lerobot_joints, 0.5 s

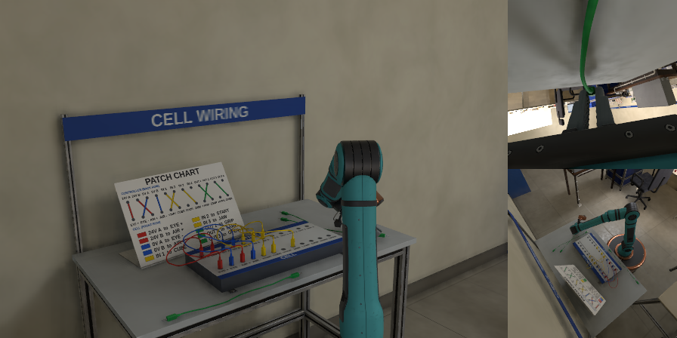R joints 37 9 112 -49 90 128, 408 -470 34, -72 -41 -56, 50 -87 0, 11. Camera -681 878 694, 79 -57 -24, -59 -81 -2
{"j1.pos": 36.7, "j2.pos": 8.6, "j3.pos": 111.8, "j4.pos": -49.2, "j5.pos": 89.8, "j6.pos": 127.7, "grip.pos": 10}

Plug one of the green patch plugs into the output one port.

{"j1.pos": 34.2, "j2.pos": 2.0, "j3.pos": 102.1, "j4.pos": -45.3, "j5.pos": 84.7, "j6.pos": 104.0, "grip.pos": 0}
